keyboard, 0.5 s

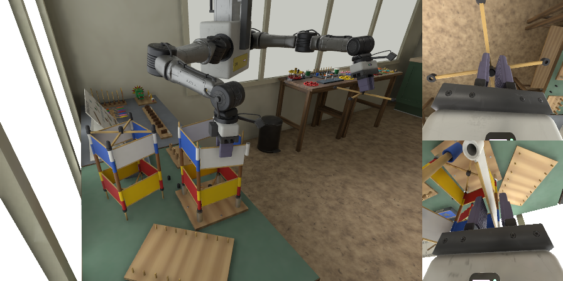R 36 380 623, -4 100 -2, 23 -1 -97, 26. L 638 285 953, 18 88 -43, -92 -1 -40, 14. Camera 676, 0 48 87, 100 1 0

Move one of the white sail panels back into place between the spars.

R> a1 x26 L> x14
